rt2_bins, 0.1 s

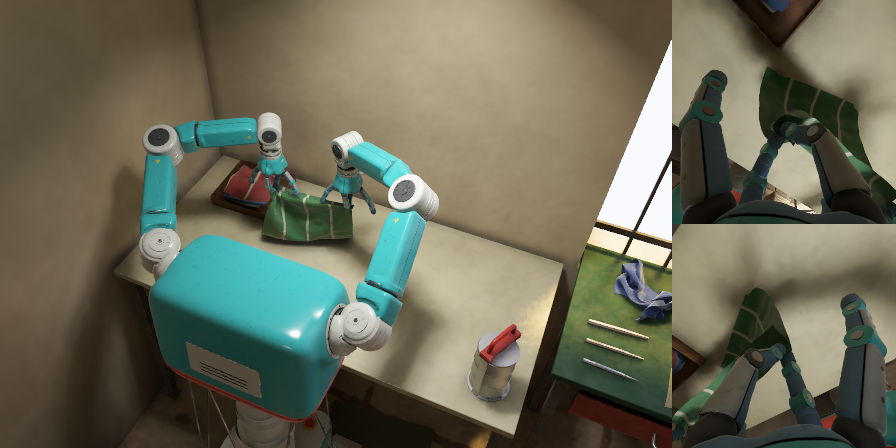R 495 -40 214, 0 -1 -100, -99 -10 0, 0, tips 0 -6 125, 76 0 122, 0 3 127, -75 0 122. L 479 191 212, 0 0 -100, 100 3 0, 0, tips 0 5 122, 76 0 121, 0 -7 122, -75 0 122. Base. Camera -716 -554 1460, 64 29 -71, 41 -91 0

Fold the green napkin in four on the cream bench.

0 127 122 136 129 127 126 254 128 128 128 128 128 128 128 128 128 128 128 128 129 123 136 128 128 128 255 128 128 128 128 128 128 128 128 128 128 128 128 128 128 128
